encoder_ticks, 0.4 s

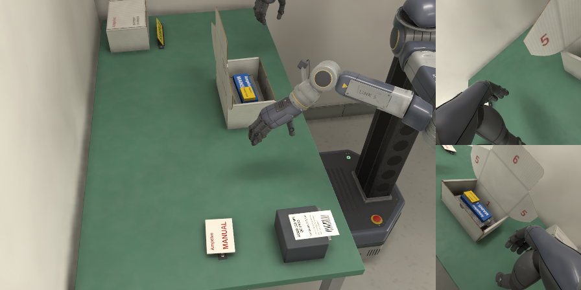R joints 87 68 -70 134 75 -85 19, 358 -243 209, -1 0 -100, 94 34 -1, 50, tips 15 14 124, 21 79 126, 4 79 125, -12 80 121, -27 82 109. L joints 78 82 -88 114 62 -64 38, 468 299 165, 0 -1 -100, -100 2 0, 96, tips 15 9 124, 21 -101 126, 4 -103 126, -13 -104 122, -28 -102 103. Torso joints 566. Base. Camera 718 1130 1019, -8 -69 -72, -99 13 -1
3036,2826,1257,3567,2897,1084,2267,50,15,14,124,21,79,126,4,79,125,-12,80,121,-27,82,109,2940,2983,1046,3341,2756,1317,2477,96,15,9,124,21,-101,126,4,-103,126,-13,-104,122,-28,-102,103,566,0,0,2048

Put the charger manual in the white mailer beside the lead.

3036,2827,1258,3568,2897,1084,2267,50,15,14,124,21,79,126,4,79,125,-12,80,121,-28,82,110,2907,2971,1054,3113,2850,1391,2256,96,15,9,124,21,-103,126,4,-103,125,-13,-104,122,-28,-102,103,566,0,0,2048
